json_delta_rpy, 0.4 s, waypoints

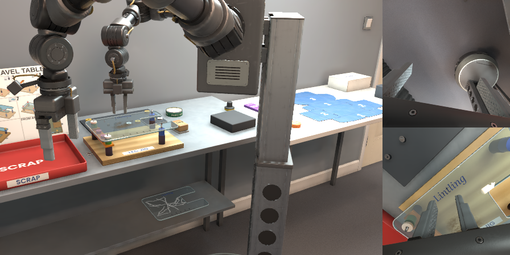R 474 -129 970, 0 1 -100, -98 -20 0, 31. L 396 494 1102, 0 0 -100, 0 -100 0, 110. Base. Camera -4 1234 1453, 13 -92 -36, -99 -15 2

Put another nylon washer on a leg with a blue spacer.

{"right": {"position": {"x": 7.1, "y": -88.7, "z": -13.3}, "rotation": {"roll": -0.2, "pitch": 0.2, "yaw": -15.0}}, "left": {"position": {"x": -0.2, "y": 0.0, "z": 0.1}, "rotation": {"roll": 0.1, "pitch": 0.0, "yaw": 0.0}}, "base": {"forward": -0.1, "left": 0.0, "turn_left": 0.0}}
